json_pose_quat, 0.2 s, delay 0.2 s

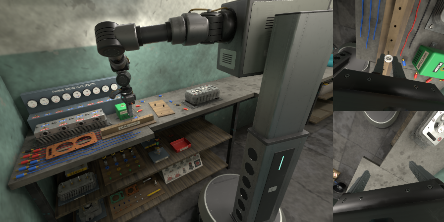R 450 -260 1102, 0 0 -100, 48 88 0, 110. L 304 619 899, 0 0 -100, 96 26 0, 22. Base. Camera -598 596 1341, 87 -19 -45, -24 -97 -6
{"right": {"position": [0.450, -0.260, 1.102], "rotation": [0.002, -0.246, -0.969, -0.001], "gripper": 0.110}, "left": {"position": [0.304, 0.619, 0.899], "rotation": [0.001, -0.607, -0.795, -0.002], "gripper": 0.022}, "base": [0.000, 0.000, 0.000]}

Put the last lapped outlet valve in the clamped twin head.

{"left": {"position": [0.304, 0.619, 0.918], "gripper": 0.000}}
